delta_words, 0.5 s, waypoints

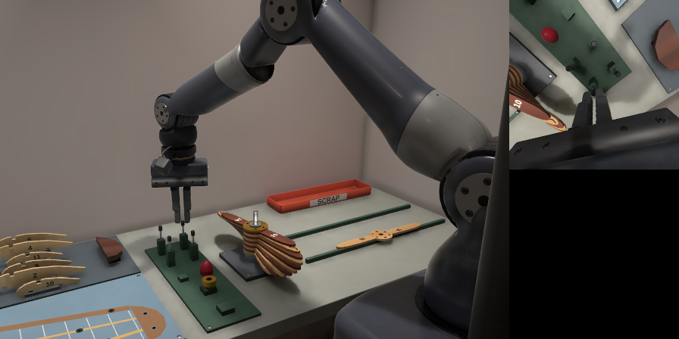R -152 397 929, 0 100 0, -100 0 -8, 8. Base. Camera 476, 0 30 95, 100 0 0

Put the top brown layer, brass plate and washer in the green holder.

R down 2 open 6 B500500500
